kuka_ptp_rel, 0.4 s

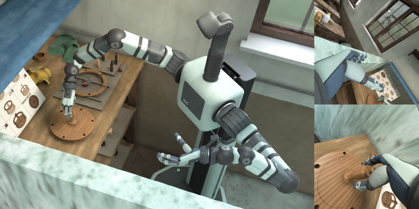R joints 121 30 -24 75 -50 -28 -56, 533 -385 113, -1 -1 -100, 66 75 -1, 55, tips 12 5 105, 20 74 105, 5 73 105, -8 34 55. L joints 151 103 64 141 36 1 33, 421 215 446, 34 -93 10, -92 -31 25, 81, tips 13 10 103, 18 -89 104, 3 -89 105, -11 -90 102. Torso joints 757. Base. Camera 1026 869 1553, -44 -54 -72, -83 55 9

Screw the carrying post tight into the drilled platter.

R: PTP_REL {A1 -18.49, A2 9.23, A3 29.72, A4 -31.14, A5 -5.26, A6 -40.02, A7 -12.80}
R: GRIP(48.0)
R: SET_thumb({thumb_x -0.1, thumb_y 3.9, thumb_z 0.1})
R: SET_index({index_x 0.0, index_y -1.6, index_z 0.0})
R: SET_middle({middle_x 0.0, middle_y -2.1, middle_z 0.0})
L: PTP_REL {A1 0.11, A2 -0.04, A3 0.21, A4 0.11, A5 0.19, A6 -0.01, A7 0.26}
